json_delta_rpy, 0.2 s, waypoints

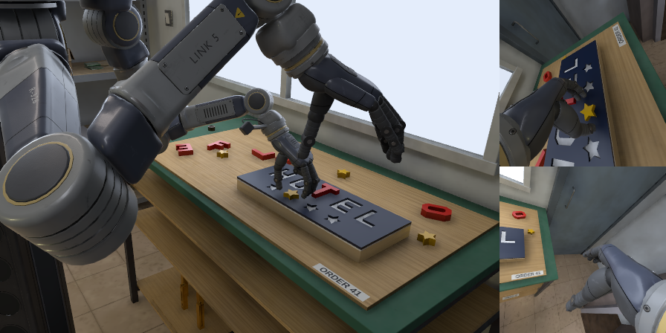R 523 -239 333, 7 7 -99, 100 -4 7, 96, tips 15 -12 123, 21 106 124, 4 106 125, -13 107 122, -28 104 102. L 505 173 72, 1 1 -100, -84 54 -1, 59, tips 15 -8 124, 24 -82 125, 6 -82 125, -10 -41 60, -22 -40 55. Base. Camera 384 -779 533, 1 92 -39, 100 0 1

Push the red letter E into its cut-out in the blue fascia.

{"right": {"rotation": {"roll": 0.0, "pitch": -0.1, "yaw": 0.0}}, "left": {"position": {"x": -3.3, "y": 8.4, "z": 12.5}, "rotation": {"roll": -0.4, "pitch": -0.2, "yaw": -0.5}, "grip": 0.95, "thumb": {"thumb_x": -0.3, "thumb_y": 15.6, "thumb_z": 0.1}, "index": {"index_x": -1.0, "index_y": -17.0, "index_z": 1.0}, "middle": {"middle_x": 0.1, "middle_y": -16.2, "middle_z": 0.6}, "ring": {"ring_x": 0.0, "ring_y": 0.8, "ring_z": 2.8}, "little": {"little_x": 0.0, "little_y": 0.0, "little_z": 3.0}}}
